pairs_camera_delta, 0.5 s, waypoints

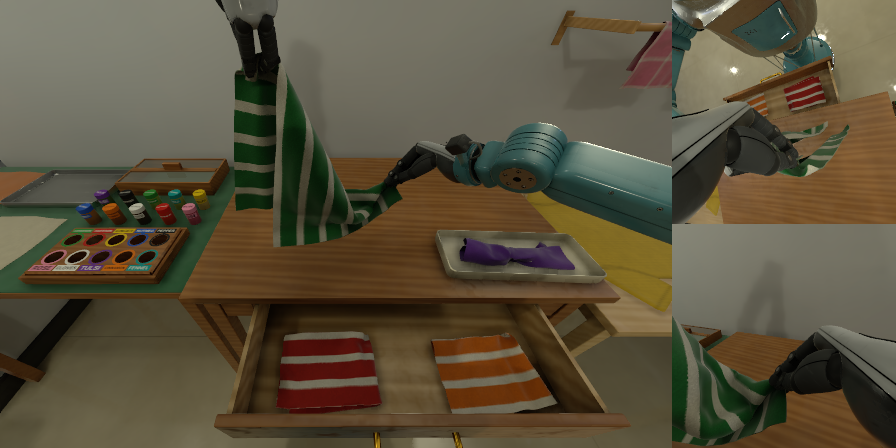R 113 -85 498, -68 45 59, 5 -77 64, 0, tips 13 50 123, 21 48 125, 2 50 127. L -109 -208 320, -18 22 96, -47 -88 11, 0, tips 15 -45 124, 22 -51 125, 3 -45 125. Base. Head 0 42. Camera 1307, 0 -74 -67

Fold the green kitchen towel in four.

R: position x=-8 y=+20 z=+15 rotation rx=-1.9 ry=-5.0 rz=+2.1 thumb thumb_x=+6 thumb_y=+27 thumb_z=-14 index index_x=-3 index_y=-19 index_z=-10 middle middle_x=+3 middle_y=-14 middle_z=-8 | L: position x=-3 y=-22 z=-21 rotation rx=+4.4 ry=+2.8 rz=+13.3 thumb thumb_x=+4 thumb_y=-29 thumb_z=-15 index index_x=-2 index_y=+20 index_z=-10 middle middle_x=+3 middle_y=+9 middle_z=-5
